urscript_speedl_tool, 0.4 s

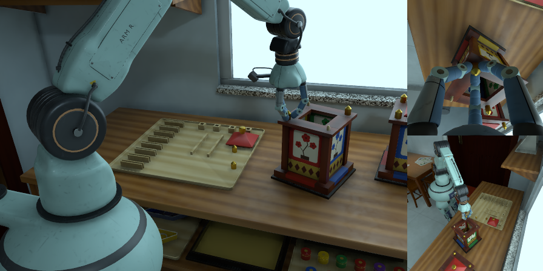R 206 449 1004, 7 100 4, 64 -7 77, 12, tips 0 -14 146, 13 7 146, -11 6 146. Base. Camera 660, -3 45 89, 100 6 0

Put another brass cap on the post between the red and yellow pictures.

speedl(in_tool([0.000, 0.000, 0.000, 0.00, 0.00, 0.00]), a=5)
rq_move(210)
set_thumb([0.000, -0.027, 0.004])
set_index([0.025, 0.015, 0.004])
set_middle([-0.026, 0.015, 0.004])
set_base([0.000, 0.000, 0.000])
